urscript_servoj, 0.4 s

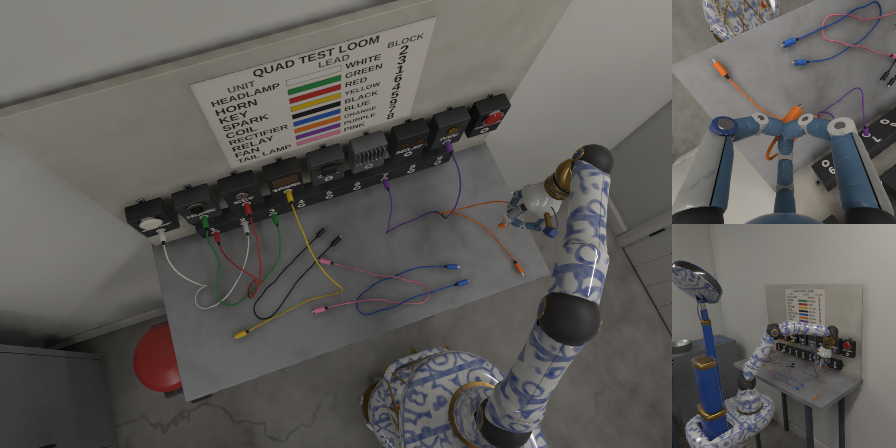R joints 26 28 -13 74 21 94 -76, 470 -199 172, -5 37 -93, 81 56 17, 0, tips 0 -8 133, 5 3 131, -8 7 134. Torso joints 477. Base. Camera 256 315 1225, 30 -10 -95, -31 -95 0
servoj([0.4581, 0.4965, -0.2194, 1.2899, 0.3616, 1.6479, -1.3303])
rq_move(255)
set_thumb([0.000, -0.008, 0.133])
set_index([0.005, 0.003, 0.131])
set_middle([-0.008, 0.007, 0.134])
set_torso([0.477])
set_base([0.000, 0.000, 0.0000])

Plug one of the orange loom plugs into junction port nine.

servoj([0.4556, 0.5359, -0.2387, 1.2493, 0.5019, 1.5947, -1.0591])
rq_move(229)
set_thumb([0.000, 0.010, 0.118])
set_index([-0.015, -0.009, 0.110])
set_middle([0.016, -0.009, 0.108])
